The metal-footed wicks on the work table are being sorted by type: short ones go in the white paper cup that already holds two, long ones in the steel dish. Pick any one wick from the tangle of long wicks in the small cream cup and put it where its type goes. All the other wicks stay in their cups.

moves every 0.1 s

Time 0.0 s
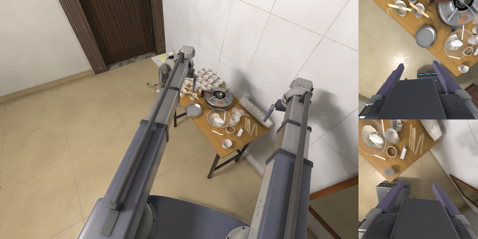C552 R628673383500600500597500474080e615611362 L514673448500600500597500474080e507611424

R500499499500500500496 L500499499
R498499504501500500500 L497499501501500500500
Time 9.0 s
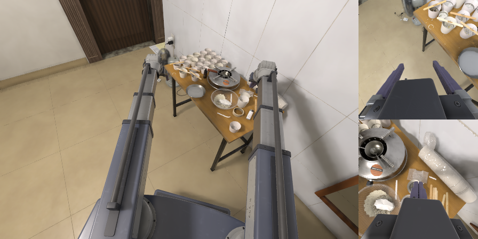C552 R612665445515586549595500470001e595611391 L474664462502586552600500497080e472611405

R500481500e501480504 L500481500e500480505
hold
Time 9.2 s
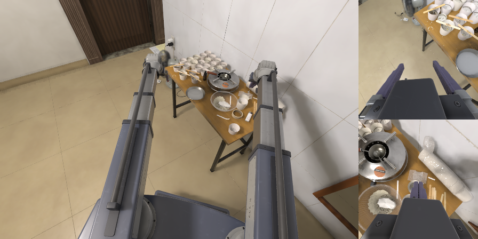C552 R612665445515587547595500470001e595611392 L474665462502586550600500497080e472611406

hold
hold
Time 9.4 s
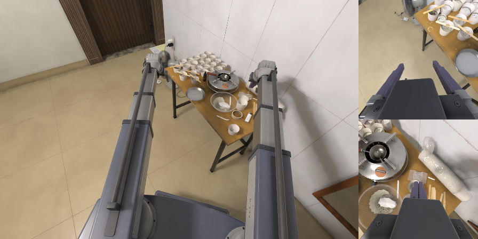C552 R612665445515587547595500470001e595611392 L474665462502587550600500497080e472611406

hold
hold
R493499498500499500500
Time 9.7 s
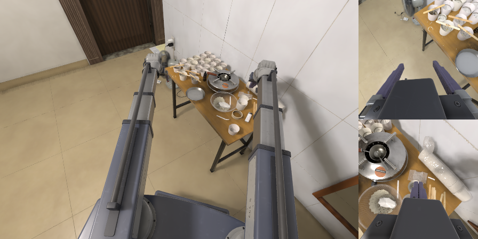C552 R612665445515587547595500470001e595611392 L474665462502587550600500497080e472611406

R483499497500498500500
R467499496500496500500
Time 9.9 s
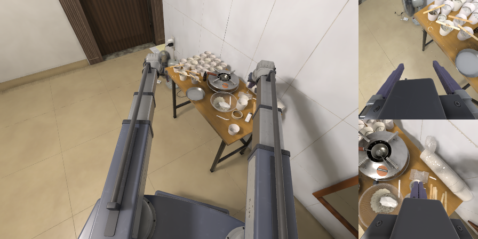C552 R609665445514587547596500471001e593611391 L474665462501587550600500497080e472611406

R455499496500494500500
R447499497500493500500
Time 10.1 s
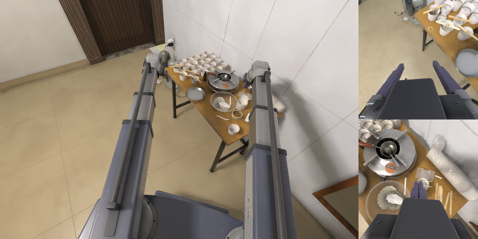C552 R600665444512587547597500475001e586611390 L474665462501587550600500497080e472611406

R446499499499492500500
R447500502499492500500
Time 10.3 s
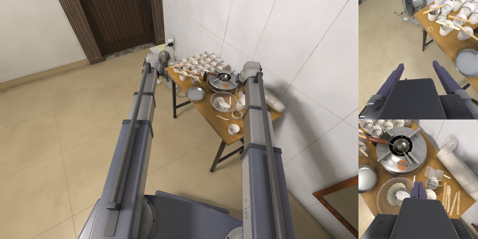C552 R592665444511587548598500479001e578611390 L474665462501587550600500497080e472611406

R448500504499493500500
R448499506500493501500
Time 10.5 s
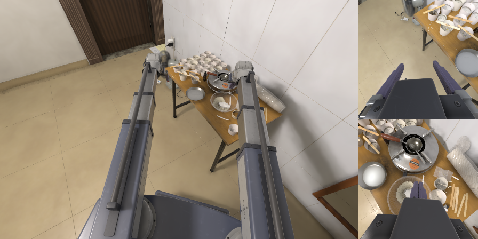C552 R579666445508588547599499485001e570611390 L474665462501587550600500497080e472611406

R447499507500493501500
R448499509500492501500
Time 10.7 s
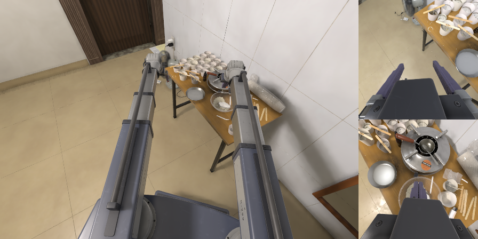C552 R571666446505588548599500489001e563611392 L474665462501587550600500497080e472611406

R448500512499492500500
R449500514499493500500
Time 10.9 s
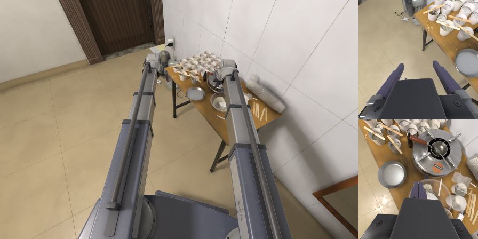C552 R560666448503588548600500494001e555611394 L474665462501587550600500497080e472611406

R448499516500493500500
R449499517500493500500
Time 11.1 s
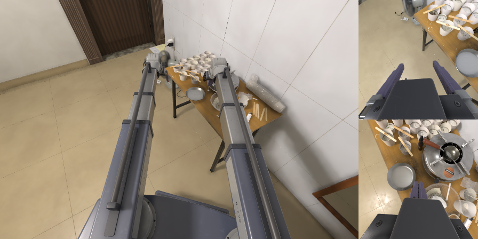C552 R547666452500588547600500500001e547611398 L474665462501587550600500497080e472611406

R452499518500493501500
R463499515500494501500
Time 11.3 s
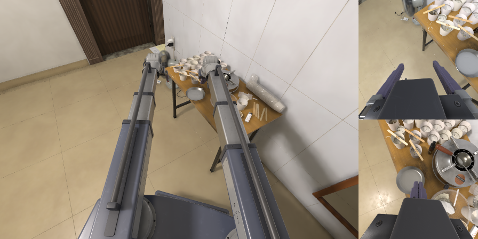C552 R537666456498588547600500505001e540611402 L474665462501587550600500497080e472611406

R477499510
R490499504500498500500
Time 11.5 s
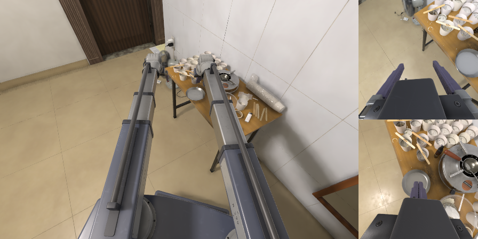C552 R532666459496588547600500508001e536611404 L474665462502587550600500497080e472611406

R496499501
L501499499
